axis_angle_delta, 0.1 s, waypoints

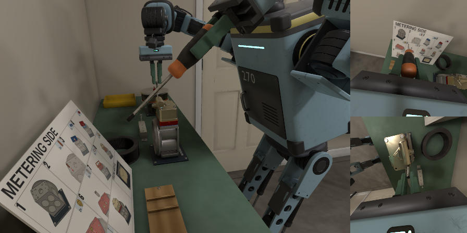R 459 -70 1121, 1 -1 -100, 100 2 1, 10. L 443 364 1253, 73 0 -68, 0 -100 0, 29. Base. Camera 556 735 1276, -19 -92 -35, -98 21 -3

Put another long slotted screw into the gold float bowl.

right position: 0.0 0.0 -0.9; rotation: -0.23 -0.97 -0.01 0.5; gripper: 0.0
left position: 0.0 -0.1 0.0; rotation: 0.84 -0.16 -0.52 0.5; gripper: 1.1
base: 0.0 0.0 0.0
